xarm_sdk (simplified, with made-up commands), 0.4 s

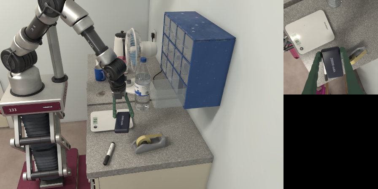R 289 473 131, -11 13 -99, 22 97 10, 66. Camera 1214 371 827, -83 17 -53, 18 98 3
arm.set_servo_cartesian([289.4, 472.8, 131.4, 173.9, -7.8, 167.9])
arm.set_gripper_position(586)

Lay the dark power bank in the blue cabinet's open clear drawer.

arm.set_servo_cartesian([310.5, 480.1, 230.9, 167.0, -21.7, 152.6])
arm.set_gripper_position(501)
